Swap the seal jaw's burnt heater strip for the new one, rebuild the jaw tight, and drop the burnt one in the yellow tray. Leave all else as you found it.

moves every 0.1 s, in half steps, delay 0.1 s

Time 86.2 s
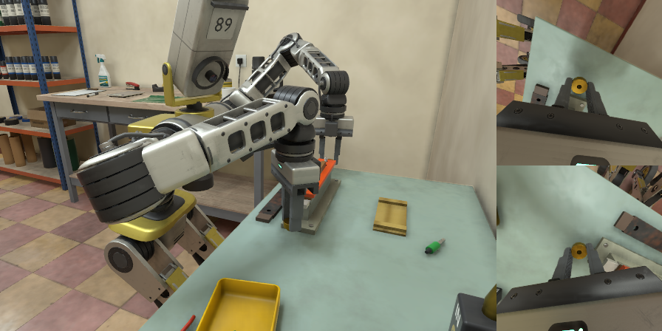C520 R515573384500600500477500597027e457536343 L552573468500600500597500475027e533500535

R520420539 L485420458
R531446562 L477448429
R538472578 L473472412
R534490569 L473492418
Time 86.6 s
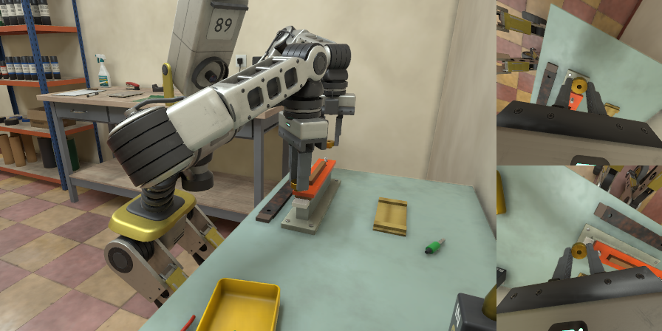C520 R520558394500600500477500597027e466526349 L548559457500600500597500475027e530496529

R522498548 L479498436
R511504523 L488502462
R505508507e502496502 L495506485
R500514500 L498512498
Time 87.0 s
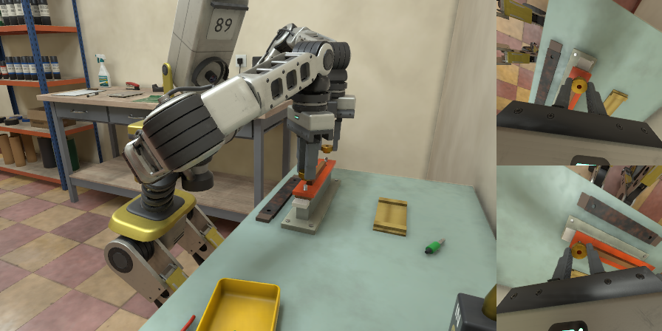C520 R524558403500600500477500597027e475523354 L545558446500600500597500475027e529495516

R498516500 L500516500
R500518500 L500516500
R500514500 L500516500
R500508500 L500510500
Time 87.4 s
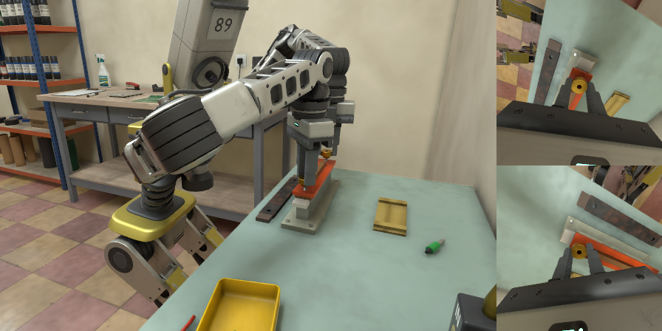C520 R524562403500600500477500597027e475524353 L544561446500600500597500475027e530495515

L500506502
R500500500 L500500500
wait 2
R500500500500540500500 L500500500500546500500
R500500500500580500500e493486503 L500500500500592500500
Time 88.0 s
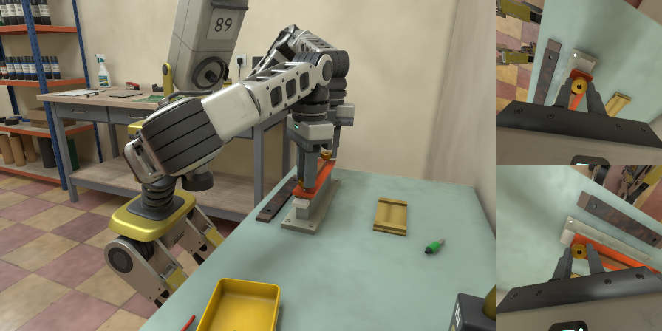C520 R524562403500600500477500597027e475524353 L544563446500600500597500475027e530495515

R500500500500602500500 L500500500500610500500
R500500500500610500500e488478506 L500500500498612500500
R500500500500614500500 L500500500498614500500
R500500500500614500500 L500500500500614500500e523526505
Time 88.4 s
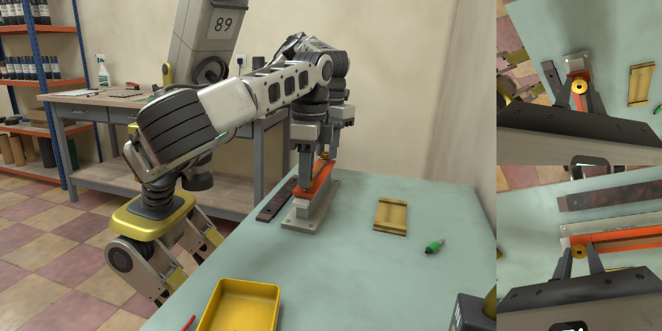C520 R524562403500600500543500590027e473521354 L544563446500600500555500416027e536501517

R500500500500612500500 L500500500500612500500
R500500500500612500500e490478508 L500500500500612500500
R500500500500612500500 L500500500500614500500
R500500500500614500500 L500500500500614500500
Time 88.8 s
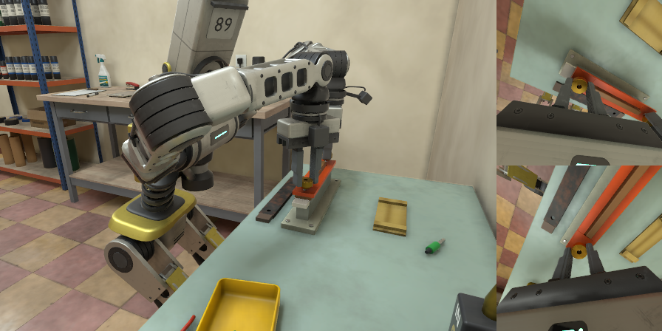C520 R524562403500600500596500529027e471517355 L544563446500600500475500403027e541507518

R500500500500614500500e490476510 L500500500500612500500e516526502
R500500500500614500500 L500500500500612500500
R500500500500612500500 L500500500500614500500
R500500500500612500500e489474514 L500500500500614500500
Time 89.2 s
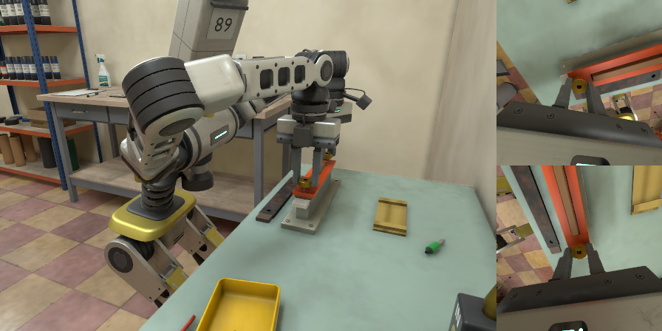C520 R524562403500600500590500457027e469512357 L544563446500600500417500444027e545513518

R500500500500614500500 L500500500500614500500
R500500500500614500500 L500500500500614500500e511522496
R500500500500614500500 L500500500500612500500
R500500500500614500500e487472520 L500500500500612500500
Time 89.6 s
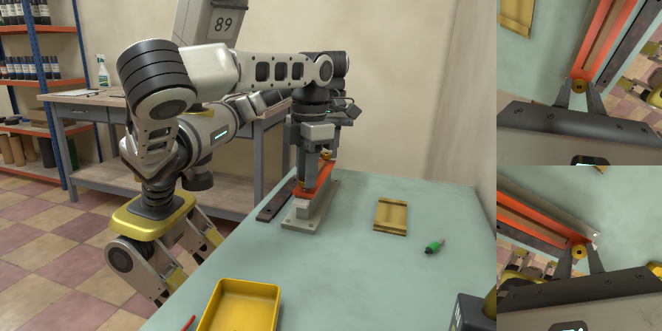C520 R524562403500600500519500402027e466507360 L544563446500600500406500535027e549519517

R500500500500612500500e491478514 L500500500500614500500
R500500500500612500500e494488509 L500500500500614500500
R500500500500614500500e500500500 L500500500500614500500e502506498
R500500500500614500500 L500500500500614500500e498496500
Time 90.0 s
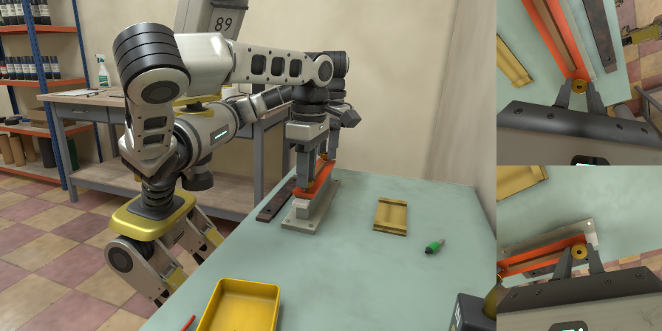C520 R524563403500600500440500420027e464503363 L545563446500600500462500593027e551524516

R500500500500614500500e500500500 L500500500500612500500
R500500500500612500500e504510493 L500500500500612500500e500500500
R500500500500606500500 L500500500500614500500e500498500
R500500500500596500500 L500500500500608500500
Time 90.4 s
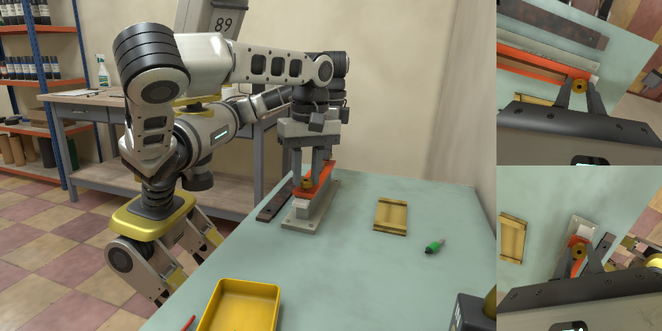C520 R524563403500600500402500480027e465503362 L545563446500600500533500594027e551524516

R500500500500570500500 L500500500500578500500
R500500500500542500510 L500502500500544500510
R500500500500518500500 L500502500500518500500
hold
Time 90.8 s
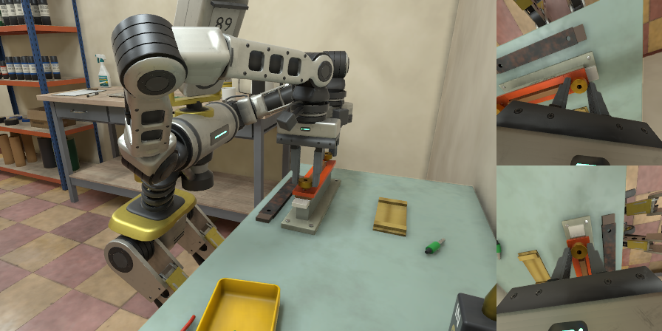C520 R524563403500600500409500542037e463500365 L545563446500600500586500552037e552526515

hold
R500500500500492500500 L500500500500492500500
R500500500500454500500 L500500500500454500500
R500500500500412500500 L500498500500412500500e491478504
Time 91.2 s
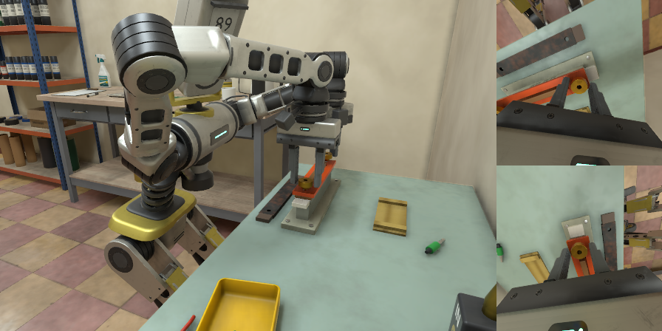C520 R524563403500600500409500542037e463500365 L545563446500600500586500551037e552526515

R500500500500390500500 L500498500500390500500
R500500500500388500500 L500498500500388500500
R500500500500388500500 L500500500500388500500
R500500500500386500500e511524486 L500500500500386500500e488474506
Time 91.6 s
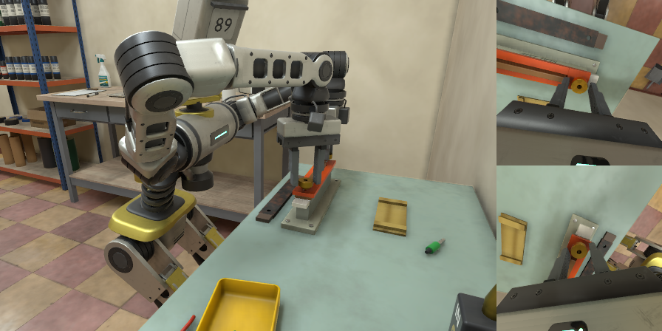C520 R524562403500600500404500472037e466506360 L545563446500600500530500595037e550522516

R500500500500386500500 L500500502500386500500
R500500500500388500500 L500500500500386500500
R500500500500388500500e511522488 L500500500500386500500e485474503
R500500500500386500500 L500500500500388500500
